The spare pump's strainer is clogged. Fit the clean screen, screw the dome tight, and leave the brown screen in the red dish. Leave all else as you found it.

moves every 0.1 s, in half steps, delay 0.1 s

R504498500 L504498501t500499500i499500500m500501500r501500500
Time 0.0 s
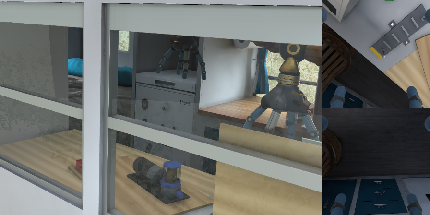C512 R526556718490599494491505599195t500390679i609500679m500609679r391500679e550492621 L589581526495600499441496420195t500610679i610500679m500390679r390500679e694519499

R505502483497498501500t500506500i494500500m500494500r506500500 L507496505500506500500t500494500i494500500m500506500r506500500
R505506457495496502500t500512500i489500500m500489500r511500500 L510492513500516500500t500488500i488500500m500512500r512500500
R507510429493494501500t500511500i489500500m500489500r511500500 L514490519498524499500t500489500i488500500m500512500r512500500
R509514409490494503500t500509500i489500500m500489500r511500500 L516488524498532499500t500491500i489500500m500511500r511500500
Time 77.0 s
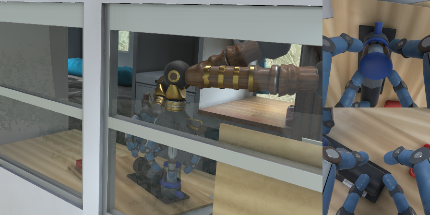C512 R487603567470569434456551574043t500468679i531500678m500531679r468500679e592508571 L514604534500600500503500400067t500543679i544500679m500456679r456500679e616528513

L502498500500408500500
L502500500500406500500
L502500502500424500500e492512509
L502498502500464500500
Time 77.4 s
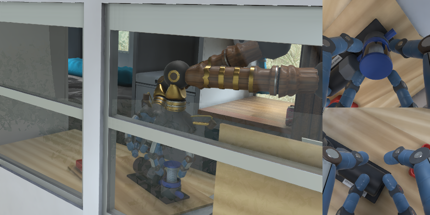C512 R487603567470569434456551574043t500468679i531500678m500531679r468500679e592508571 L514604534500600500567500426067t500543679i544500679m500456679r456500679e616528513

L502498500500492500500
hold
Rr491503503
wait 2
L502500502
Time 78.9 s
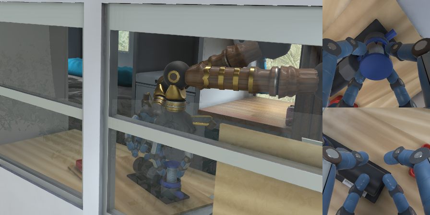C512 R487603567470569434456551574043t500468679i531500678m500531679r468500679e592508571 L514604534500600500559500419051t500535680i535500679m500465680r464500680e616529513

L502500502500564500500t500488495i488500494m500516493r514500494
L502498500500582500500t500483493i481501491m500522490r521500491
L502498502500590500500t500482492i478501490m501525488r523500489
L502498502500592500500
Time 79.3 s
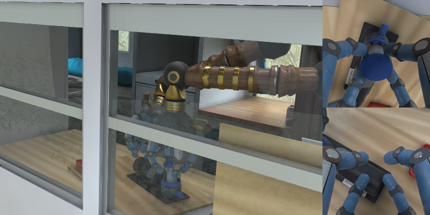C512 R487603567470569434456551574043t500468679i531500678m500531679r468500679e592508571 L514605534501600500510500400048t500534679i534499678m499466679r466500679e616528513

L502496502500592500500
Rr490504503 L502496502500592500500r523499490
L502496502500592500500
L502496502500592500500
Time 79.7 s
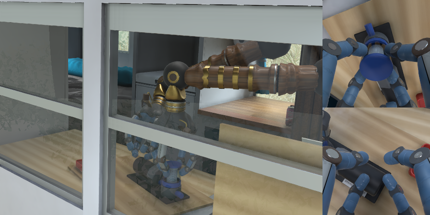C512 R487603567470569434456551574043t500468679i531500678m500531679r468500679e592508571 L514605534501600500442500418048t500534679i534499678m500466679r466500679e616527513

L502496502500592500500e497508505
L502496502500592500500
L502496500500590500500
L502496500500590500500
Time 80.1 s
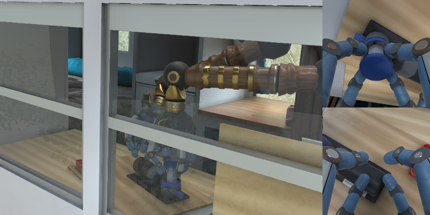C512 R487603567470569434456551574043t500468679i531500678m500531679r468500679e592508571 L514605534500600500403500475048t500534679i534500678m500466679r466500679e616527513

L502496502500592500500
L502496502500592500500
L502496500500592500500
L502496500500592500500
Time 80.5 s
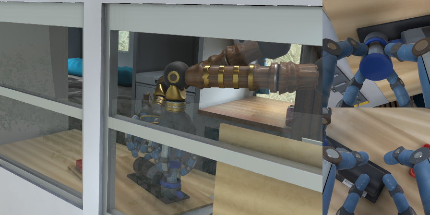C512 R487603567470569434456551574043t500468679i531500678m500531679r468500679e592508571 L514605534500600500410500544048t500534679i534500678m500466679r466500679e616526513

L502496500500592500500
L502496500500592500500
L502496500500592500500
Rr491504504 L502496502500590500500
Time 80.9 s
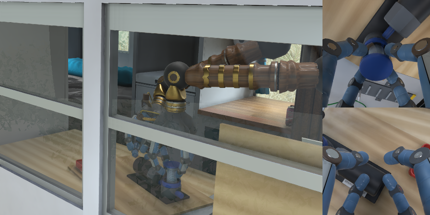C512 R487603567470569434456551574043t500468679i531500678m500531679r468500679e592508571 L514605534500600500461500592048t500534679i534500678m500466679r466500679e616524512

L502496502500590500500
L502496500500592500500
L502496500500592500500
L502496500498592500500
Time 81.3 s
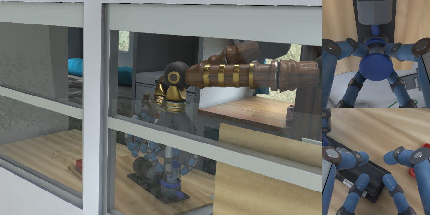C512 R487603567470569434456551574043t500468679i531500678m500531679r468500679e592508571 L514605534500600500530500595048t500534679i534499678m499466679r466501679e616524512

Rr490504503 L502496500498592500500t500484493i480503491m503524489r522497490
L502496500500566500500
L502496500500528500500i482512492m511523490r522489490
L502496500500508500500i482517491m515522490r520485490
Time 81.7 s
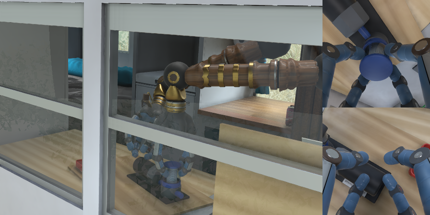C512 R487603567470569434456551574043t500468679i531500678m500531679r468500679e592508571 L514605534500600500574500567047t500533679i532491678m491467679r467508678e616523513

Li482519492m516521491r519483491
Rt500499500i502500500m500501500r489504503 Lt500486494i483513492m511520491r518488492
Rt500494500i507500501m500506500r484504503 Lt500494498i492507497m504509497r507496497
Rr482504502 Lt500501500i500499500m499500500r500501500
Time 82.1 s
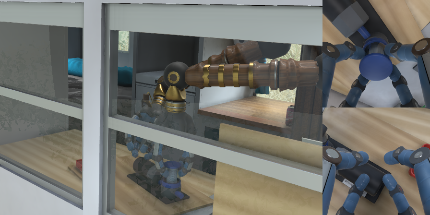C512 R487603567470569434456551574044t500468679i532500678m500532679r468500679e592508571 L514605534500600500574500567047t500534679i533491678m492467679r467508678e616523513

Rr482504503 Li501500500m500499500r499500500
Rr482504503 Lt500501500i502500500m501498500r498499500
Rr483504504 Lt500501500i502501500m501498500r498498500
Rr483504504 Lt500503500i503501500m501496500r496499500
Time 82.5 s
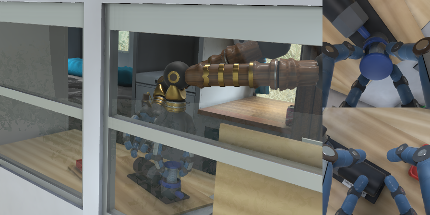C512 R487603567470569434456551574055t500463679i538500679m500537679r464500677e592508571 L514605534500600500575500566052t500536680i535490678m491465679r465509679e616523512

Rr483504505 Lt500510499i509505500m504490500r491495500
Lt500512499i513507500m506487499r487494500
Rr483504505 Li511507500m507490499r489494500
Rr482504505 Lm505494500r493496500
